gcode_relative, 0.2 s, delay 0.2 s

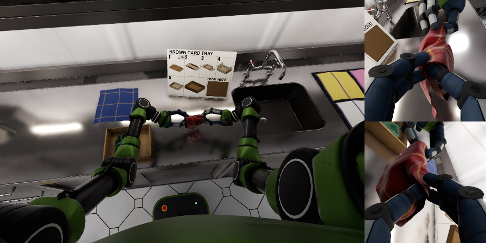R 528 -193 168, 33 93 -18, 56 -4 83, 0, tips 0 -7 146, 12 6 148, -12 7 147. L 538 -93 165, 13 -95 -29, -96 -5 -28, 0, tips 0 8 146, 12 -4 148, -12 -4 147. Base. Camera 100 -11 928, 48 -7 -88, -15 -99 0

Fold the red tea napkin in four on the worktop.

T1 G91 G1 X0.3 Y3.4 Z-0.5 A1.9 B1.3 C-0.1 S0.0
T2 G91 G1 X0.4 Y3.9 Z-0.8 A-0.4 B0.6 C-0.1 S0.5
